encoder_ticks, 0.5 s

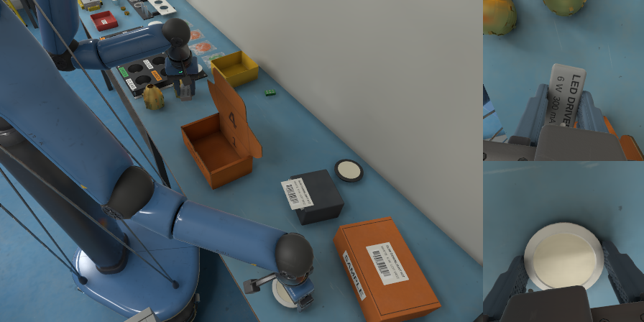R joints 23 14 72 6 -81 -48, 513 -376 819, 12 6 -99, 41 -91 0, 87. L joints -2 -25 130 -11 -107 89, 271 249 924, -2 18 -98, 100 1 -2, 36. Torso joints 776. Base. Camera 373 -604 1578, 6 63 -77, 100 -9 0
2311,2212,2865,2114,1128,1506,87,2028,1763,3530,1926,835,3063,36,776,0,0,2048

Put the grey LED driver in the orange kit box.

2311,2212,2865,2114,1128,1506,84,1800,1755,3531,1922,887,2900,33,776,0,0,2048
